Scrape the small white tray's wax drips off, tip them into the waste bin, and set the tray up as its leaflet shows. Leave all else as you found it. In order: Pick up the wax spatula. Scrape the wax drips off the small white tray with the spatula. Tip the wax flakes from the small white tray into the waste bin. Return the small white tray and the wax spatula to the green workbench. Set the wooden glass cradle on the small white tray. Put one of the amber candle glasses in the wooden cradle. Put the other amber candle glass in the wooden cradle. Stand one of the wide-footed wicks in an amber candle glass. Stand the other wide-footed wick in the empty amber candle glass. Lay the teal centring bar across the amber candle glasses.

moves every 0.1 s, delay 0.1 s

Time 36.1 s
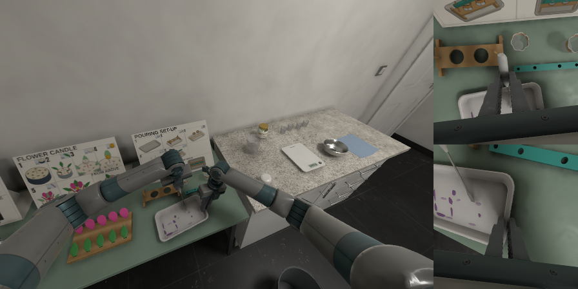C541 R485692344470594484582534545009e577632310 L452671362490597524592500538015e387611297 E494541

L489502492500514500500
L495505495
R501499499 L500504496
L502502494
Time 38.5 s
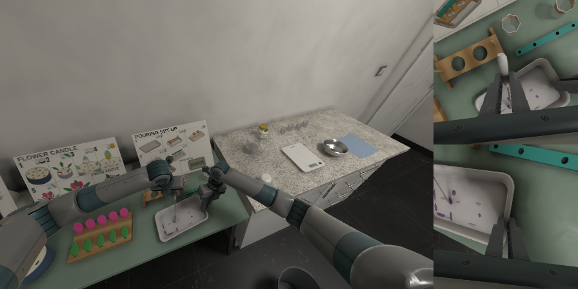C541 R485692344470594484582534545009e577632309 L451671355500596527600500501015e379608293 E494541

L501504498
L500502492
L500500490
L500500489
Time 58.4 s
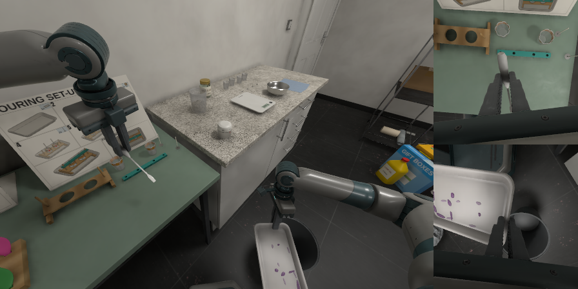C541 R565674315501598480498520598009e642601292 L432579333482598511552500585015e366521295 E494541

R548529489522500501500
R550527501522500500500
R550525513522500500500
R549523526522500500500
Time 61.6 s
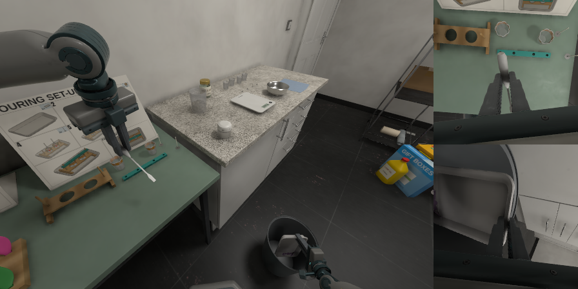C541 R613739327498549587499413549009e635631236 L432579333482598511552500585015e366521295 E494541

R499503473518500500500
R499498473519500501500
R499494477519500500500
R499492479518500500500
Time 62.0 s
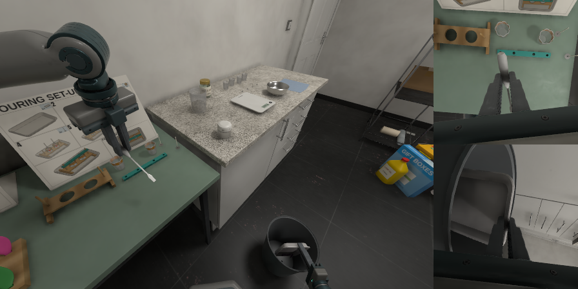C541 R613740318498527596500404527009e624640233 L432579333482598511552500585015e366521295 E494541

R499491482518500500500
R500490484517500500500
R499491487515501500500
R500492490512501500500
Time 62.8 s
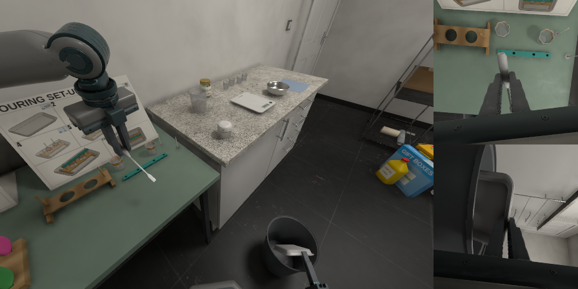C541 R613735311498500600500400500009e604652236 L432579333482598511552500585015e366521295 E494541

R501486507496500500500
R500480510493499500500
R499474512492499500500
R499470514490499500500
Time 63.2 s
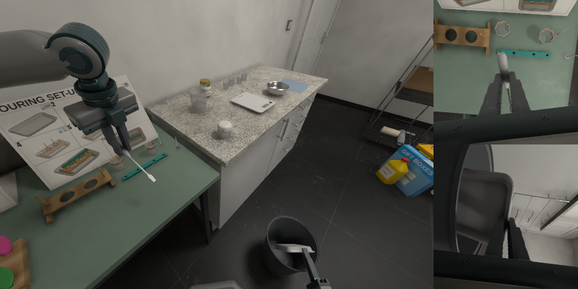C541 R613731314499506600500400506009e616645231 L432579333482598511552500585015e366521295 E494541

R499466516489499500500
R500461519487499500500
R499456522486499500500
R498455524485499500500
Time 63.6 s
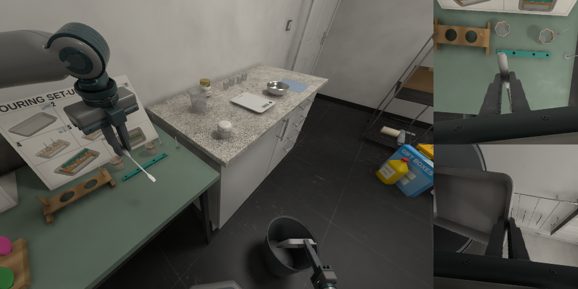C541 R613717321499524597499403524009e640625228 L432579333482598511552500585015e366521295 E494541

R497458525484499501500
R498467525483499501500
R498476525482499501500
R498484525481499500500
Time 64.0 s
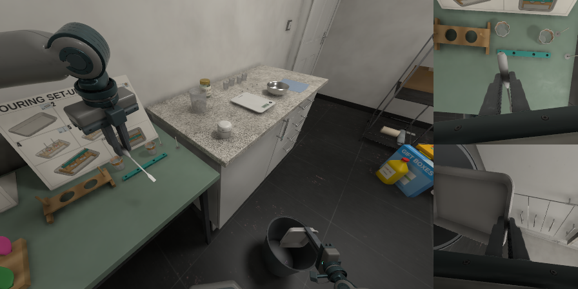C541 R613705330499545589499411545009e653608234 L432579333482598511552500585015e366521295 E494541

R498487525481499500500
R498488524480500500500
R499487523480500500500
R499484523480500500500
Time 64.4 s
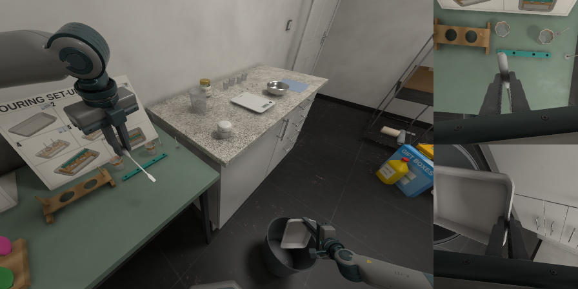C541 R612701338499563578499422563009e657600243 L432579333482598511552500585015e366521295 E494541

R499483520481500500500
R499485516484500500500
R500489511488500501500
R500493505
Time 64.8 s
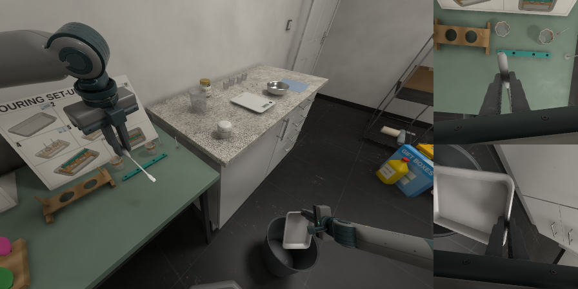C541 R612696346499579561498439579009e661589258 L432579333482598511552500585015e366521295 E494541

hold
hold
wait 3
R499499500
hold
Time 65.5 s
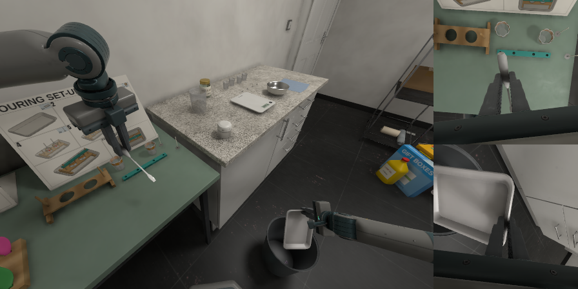C541 R612695346498580559499441580009e661588259 L432579333482598511552500585015e365521295 E494541

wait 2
R499498499 L499499499
R499495499e499497502 L499496499e500497501
R499491499e499493502 L499492499e500493501
R500486500e499488502 L499487499e500488501
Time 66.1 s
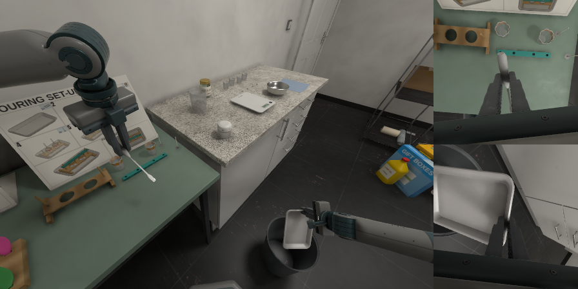C541 R612695346498580560499440580009e661588259 L432579333482598511552500585015e365521295 E494541

R500482499e499484502 L499483499e500484501
R500477499e500479501 L499478499e500479501
R499473499e500475501 L499474499e501475501
R499469499e500472501 L500470498e501473500
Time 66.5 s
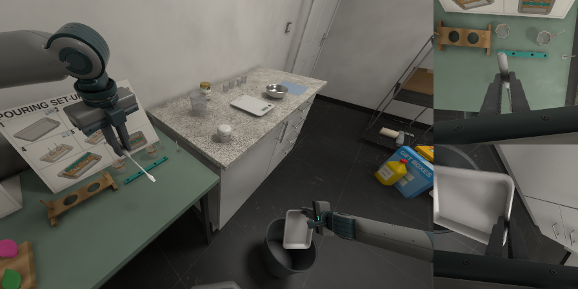C541 R612695346499580559499440580009e661587259 L432579333482598511552500585015e365520295 E494541

R499466499e501470501 L500467498e501472500
R500469499e501472501 L499469499e501473500
R500472499e500475501 L499472499e501475500
R500476499e499478501 L499476499e500477501
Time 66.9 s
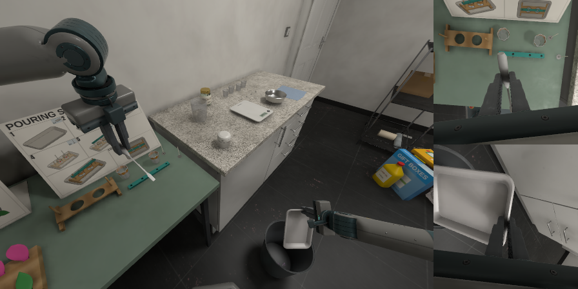C541 R612693346499580559499441580009e661586259 L432577333482598511552500585015e366519295 E494541

R499475499e499477501 L499476499e500477501
R499473499e499476501 L499475499e500476501
R499473499e499476501 L499475499e500476501
R500473499e499476501 L499474499e500475501
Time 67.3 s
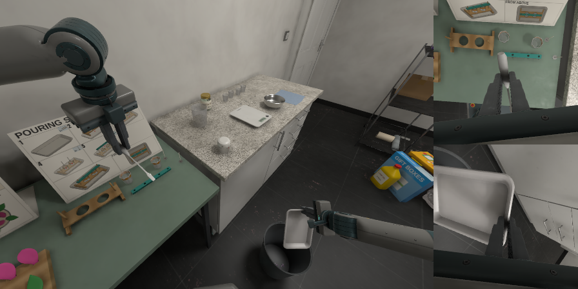C541 R612694346498580559499441580009e661587259 L432577333482598511552500585015e366521295 E494541

R500473499e500475501 L499473499e501474501
R500473499e500476501 L499473499e501475501
R499474499e500477501 L499475498e501476501
R499475499e499477501 L499476498e500477501
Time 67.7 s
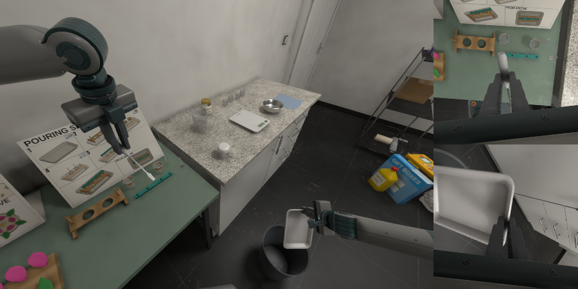C541 R612693346498580559499441580009e661586259 L432577333482598511552500585015e366519295 E494541

R499473499e499476501 L499474498e500475501
R500472499e499474501 L499473499e501474501
R500471499e500474501 L499472499e501474501
R500473499e500476501 L499474499e501475501
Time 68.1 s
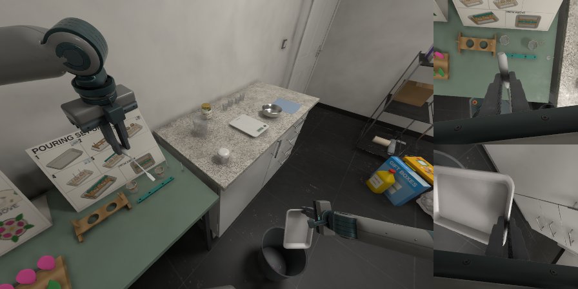C541 R612694346499580559499441580009e661586259 L432577333482598511552500585015e366519295 E494541

R499475499e499478501 L499475499e501477501
R499475499e499478501 L499475499e501477501
R499476499e499478501 L499476498e500478501
R499475499e499477501 L499477498e500477501
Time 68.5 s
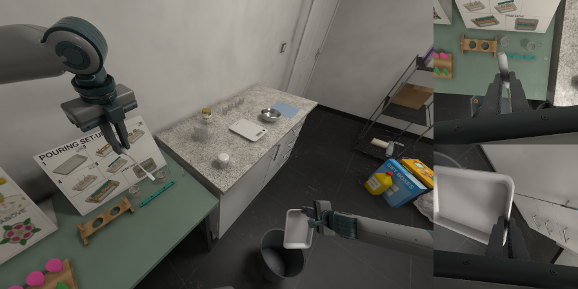C541 R612693346499580559499441580009e661586259 L432577333482598511552500585015e366519294 E494541

R499474499e499476501 L499476498e500476501
R499472499e500475501 L499473499e501474501
R500474499e499476501 L499474499e501476501
R500474499e500476501 L499474499e501476501
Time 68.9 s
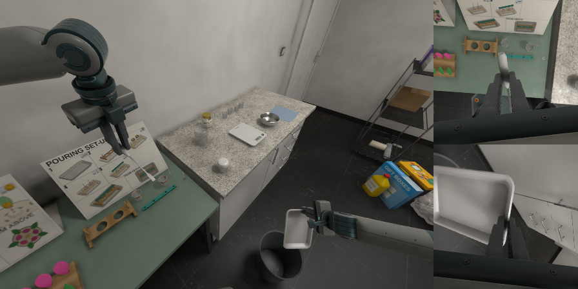C541 R612694346498580559499441580009e661586259 L432577333482598511552500585015e366519294 E494541

R500475499e499477501 L499476498e501477501
R499475499e499477501 L499476498e500477501
R499477499e498479501 L499478498e500477501
R499481499e498482501 L499481499e500480502
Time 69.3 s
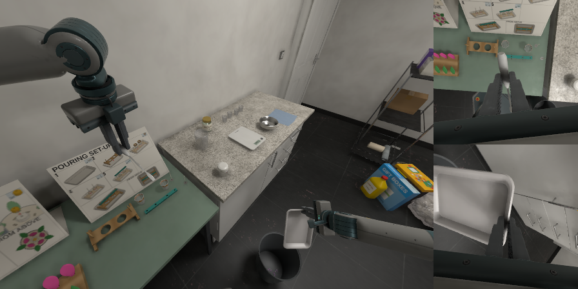C541 R612694346498580559499441580009e661587259 L432578333482598511552500585015e366521294 E494541

R499486499e498487501 L499486499e500485501
R500491499 L499492498
L499496498
hold
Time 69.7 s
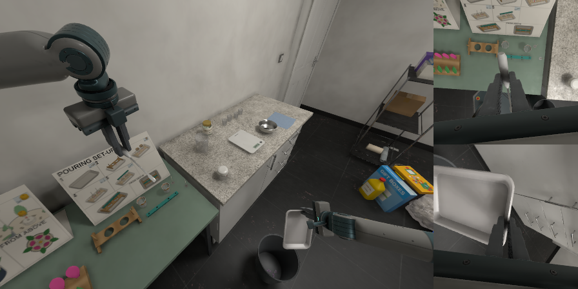C541 R612696346498580559499441580009e661588259 L432579333482598511552500585015e365521295 E494541

R499497499
hold
hold
hold
B497501504
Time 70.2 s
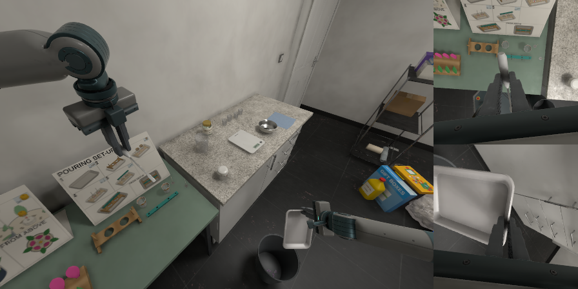C541 R612695346498580559499441580009e661588259 L432579333482598511552500585015e365521295 E494541

B487504517
B475507534
R497495495500500499500 B468508544
B470508542
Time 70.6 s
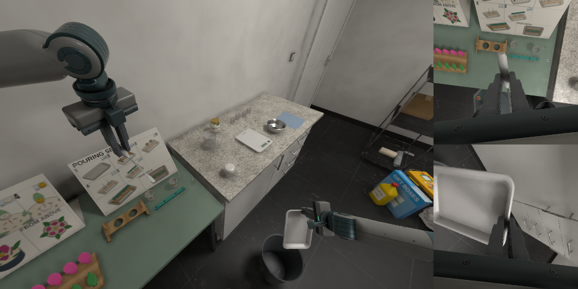C542 R611695345498581559499441581009e660588257 L432579332482598511552500585015e364521292 E494541

R499497497 B479506529
hold
hold
hold
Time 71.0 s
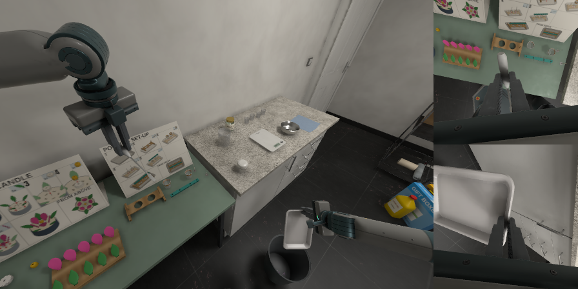C541 R612695348499580559499441580009e661589262 L432579334483598512553499585015e366522297 E494541

hold
hold
hold
hold
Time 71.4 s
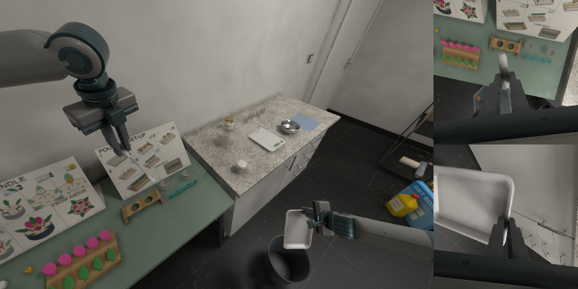C541 R612695346499581559499441581009e661588259 L432579333482598511552500585015e365521294 E494541

hold
hold
hold
hold
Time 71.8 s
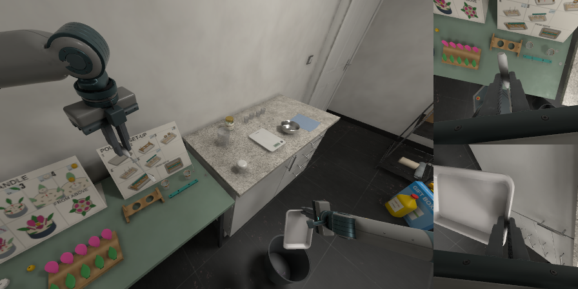C541 R612695346499581559499441581009e660588259 L432579333482598511552500585015e365521294 E494541

hold
R489492498498502500500
R479485499495504500500
R464477501492507500500
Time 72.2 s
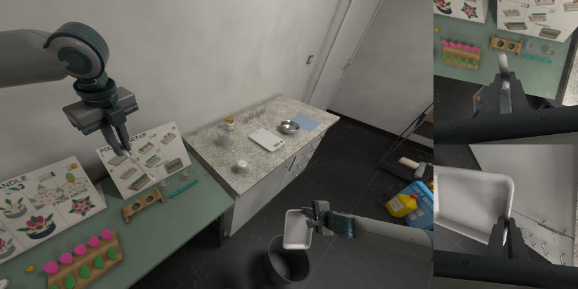C541 R609693346500582557500443582009e660589261 L432579333482598512552500585015e365521295 E494541

R453471501490508500500
R445468500488509501500
R441467498487510502500
R440468498487510502500
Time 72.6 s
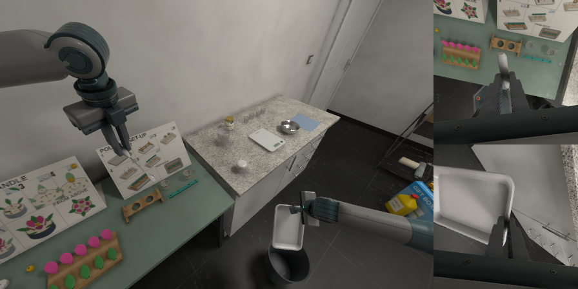C541 R592683346505589545510455588009e655596270 L432579333482598511552500585015e366521295 E494541

R439471499487510502500
R437475500488510502500
R435478500488511503500
R434482500488511503500
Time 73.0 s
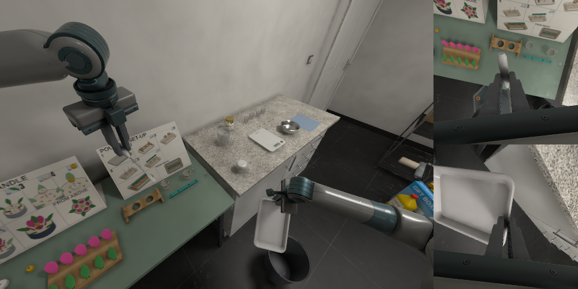C541 R570674346507595530523469592009e640610286 L432579333482598511552500585015e366521294 E494541

R434485500488510503500
R433489499488510504500e438523547
R432492499488510505500e442509549
R432495500488510505500e448495551
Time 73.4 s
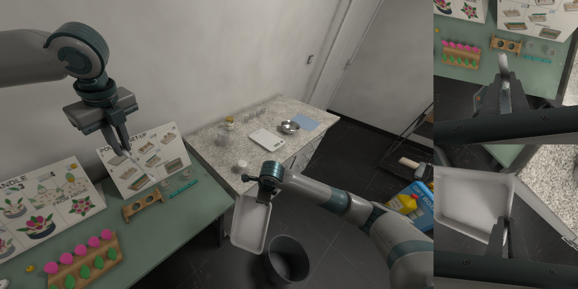C541 R546670346506599515536484592009e619618302 L432579333482598511552500585015e366521294 E494541

R432497500488510505500e450486550
R432498500489510506500e449490541
R432498500489510507500e450491535
R432498500489510507500e448497527
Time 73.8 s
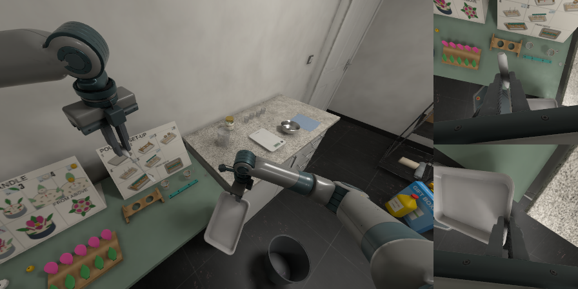C541 R522670346500600500548500588009e600615317 L432579333482598511552500585015e366521294 E494541

R432498500490510507500e446501521
R431499500490511508500
R431499501490511508500
R431501501490510508500
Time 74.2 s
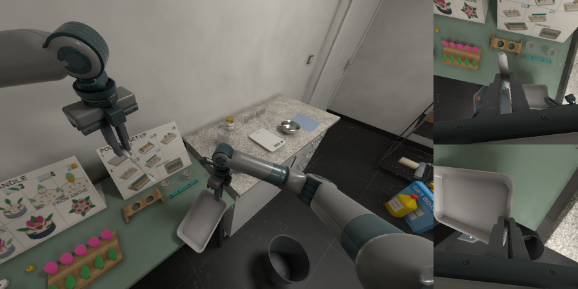C541 R497670347491599487558516580009e581616323 L432579333482598511552500585015e366521294 E494541

R432504501491510509500
R435511501492510509500
R443520500492510509500
R463527500
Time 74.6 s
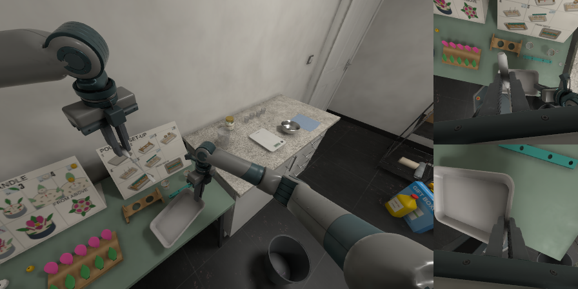C541 R474673347480595477565531569009e562619323 L432579333482598511552500585015e366521294 E494541

R483529500 L502499499
R497520500500501502500
R502510499
hold
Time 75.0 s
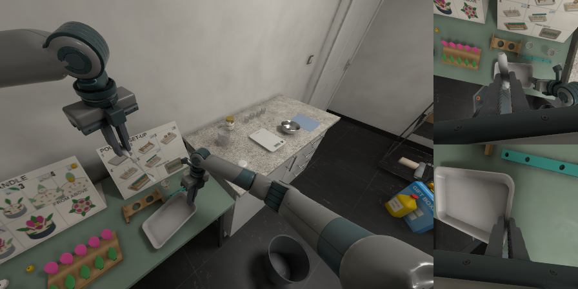C541 R469681347476594475566534567009e559622321 L433579333482598511552500585015e366521294 E494541

hold
hold
hold
hold
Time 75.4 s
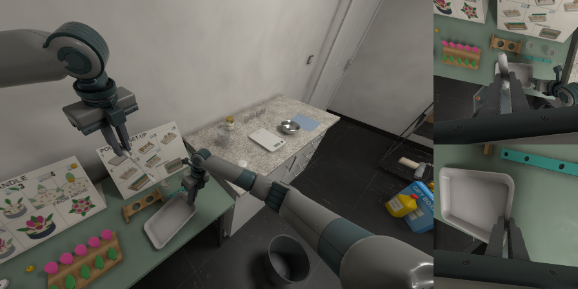C541 R469681347476594475566535567008e559623321 L432579333482598511552500585015e366521294 E494541

hold
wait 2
R502504499501500499500
R503510500
R503518500
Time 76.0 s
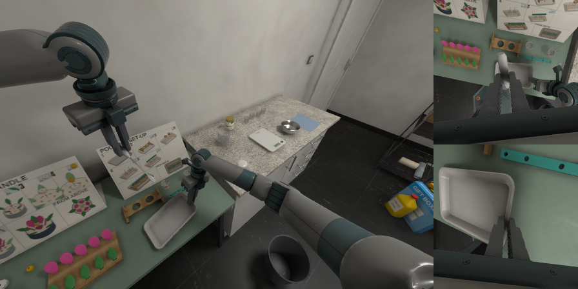C541 R469683347476594476566534567009e559623320 L433579333482598511552500585015e366521294 E494541

R502522500
R502522499
R502519500
R502512499
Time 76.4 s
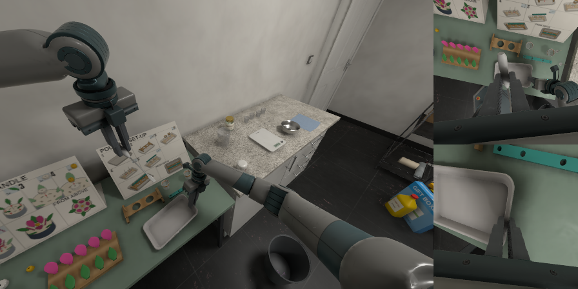C541 R470691347476594476566534567009e558625318 L433579333482598511552500585015e366521294 E494541

R501507499
hold
R501501499500500500515
hold
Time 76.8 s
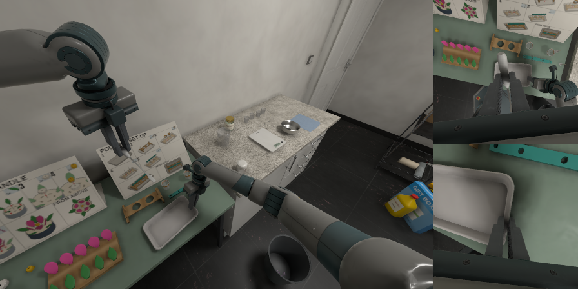C541 R470693347476594476566534567009e557626318 L433579333482598511552500585015e366521294 E494541

hold
hold
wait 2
R502494500
R503488502
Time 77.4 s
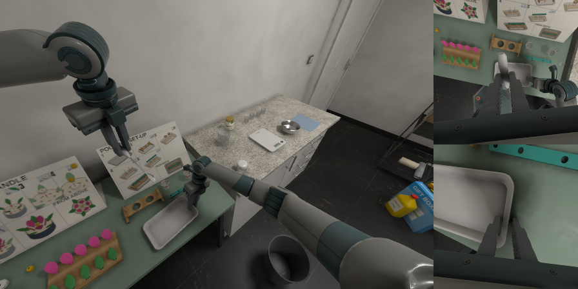C541 R470693347476594476566534567024e558626318 L433579333482598511552500585015e366521294 E494541

R504477503
R504468504
R498459505
R489454507
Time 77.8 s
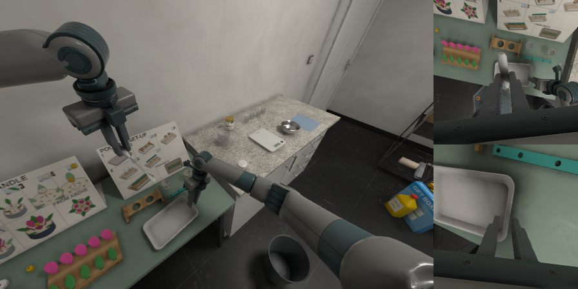C541 R471685349476594476566534567024e559624319 L433579333482598511552500585015e366521294 E494541

R479452510
R473454512e472472519
R474461512500500500500e473473517
R479470509
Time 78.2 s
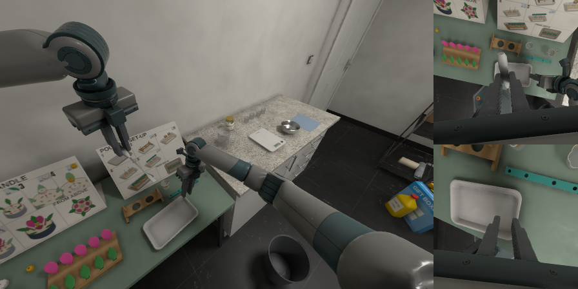C541 R462667353476594476566534567024e551614327 L433579333482598511552500585015e366521294 E494541

R489482505
hold
hold
hold
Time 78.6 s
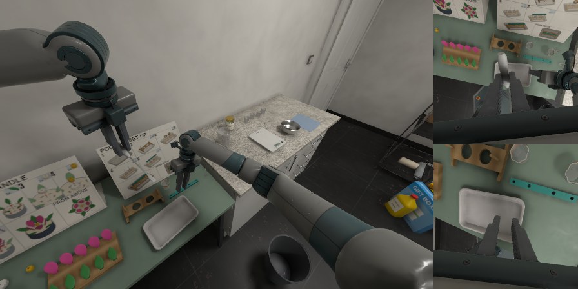C541 R459663355476594476566534567024e548611328 L433579333482598511552500585015e367521294 E494541

R500499499
R502499499 L502501499
R511497499502503501500 L506509502499500499500
R523495499504506501500 L512520506498501497500
R539493499508509501500 L520535512497502495500
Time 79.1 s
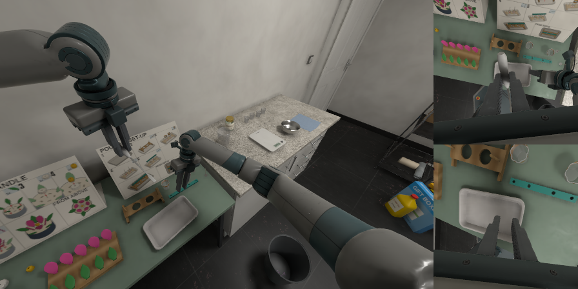C541 R460662355476594477567534567024e549611328 L433580333483598511552500585015e367521295 E494541

R551492500510512501500 L527546517496503494500
R559491500511514501500 L530553519496503493500
R561490499510515500500 L531555520496503492500
R561489499510515500500 L530556520496503492500e514537521
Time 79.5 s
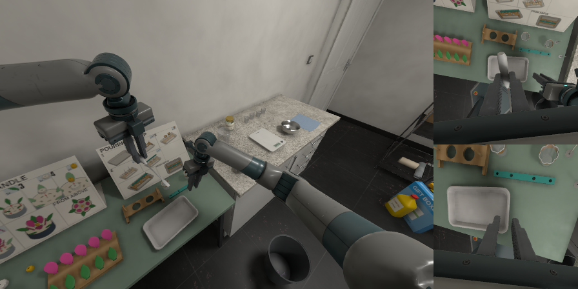C541 R475660355472596491575527560024e569616325 L441595339489599506555501584015e370531302 E494541

R560489498511515499500 L529556519496503492500e516536520
R561490499511515498500 L529556519496503492500
R561490499511514498500 L530556520495503492500
R562489500511514498500 L530556520495503492500
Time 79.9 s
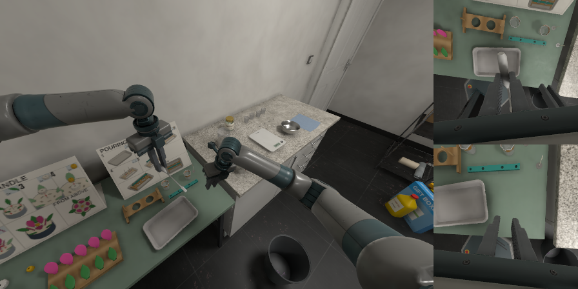C541 R499656355473596512587518546024e595619317 L452618347500600499558500581015e377548311 E494541

R562489499511514497500 L530556521496503492500
R563489499510515496500 L529555520496502492500
R562489499510515496500 L529555519496502493500e528538515
R562489499510515496500 L528555519495503493500e529538513
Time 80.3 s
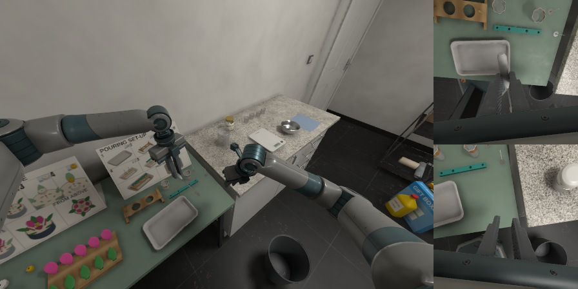C541 R521652356480593530594510532024e612617308 L462638354509599492561501579015e385562316 E494541

R561489498510515495500 L528556520495503493500e532539512
R552490498509512495500 L527556519495503492500e533540510
R540492498507509496500 L526557518496503492500
R523495499504506498500 L523558516496503493500
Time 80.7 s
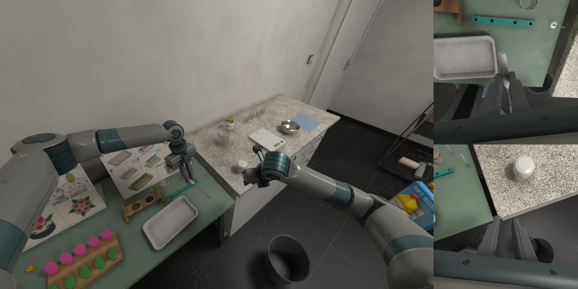C541 R542649356491590543599502517024e625614300 L472658362518597484564501577015e397576321 E494541

L519558513496502494500
L512550508497501496500
L505539503
L501522500501500499500
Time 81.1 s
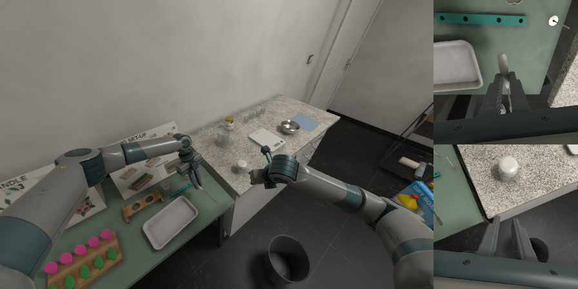C541 R546648356493589545599501513024e627613299 L478676366523595478566501575015e406587321 E494541

L499509499
hold
hold
hold
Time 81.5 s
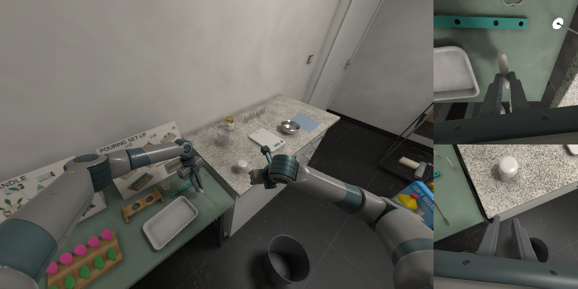C541 R546648356493589545599501513024e627613299 L478682366524595479566500575015e408591320 E494541

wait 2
L499499499
R498498499
hold
L499499499
hold
